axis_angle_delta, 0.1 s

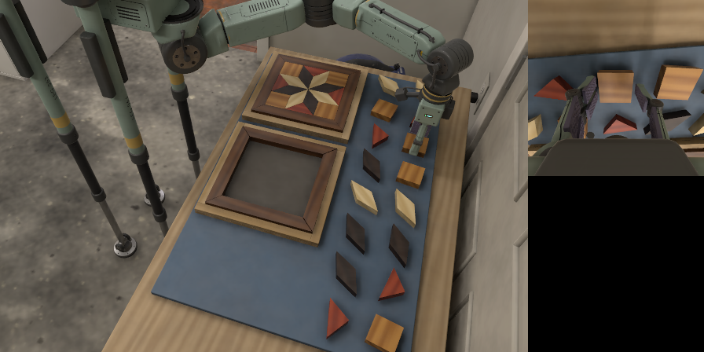R 843 13 44, 0 0 -100, -8 -100 0, 63. Base. Camera 716 -825 878, -19 58 -79, 95 31 0

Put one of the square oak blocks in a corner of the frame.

position: 0.0 0.0 0.0; gripper: 5.1
base: 0.0 0.0 0.0
